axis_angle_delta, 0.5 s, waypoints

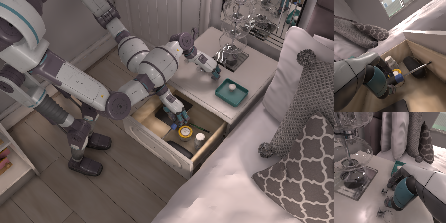R 698 262 694, 14 28 -95, 89 -45 0, 34, tips 21 31 153, 33 85 155, 9 85 155. L 587 24 568, 23 -11 -97, -88 39 -26, 25, tips 21 -34 153, 33 -78 154, 9 -80 154. Base. Camera 793 -895 2018, -15 55 -82, 97 23 -3

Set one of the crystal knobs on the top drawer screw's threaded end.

right position: 0.0 0.0 0.0; rotation: 0.75 -0.66 0.06 0.6; gripper: 2.1; thumb: 0.0 0.7 0.0; index: 0.0 -0.8 0.0; middle: 0.0 -0.6 0.0
left position: -0.1 -0.3 0.0; rotation: 0.14 0.43 -0.89 0.3; gripper: 1.1; thumb: 0.6 -3.9 -1.6; index: -0.2 1.7 -0.6; middle: -0.2 1.6 -0.7
base: 0.0 0.0 0.0
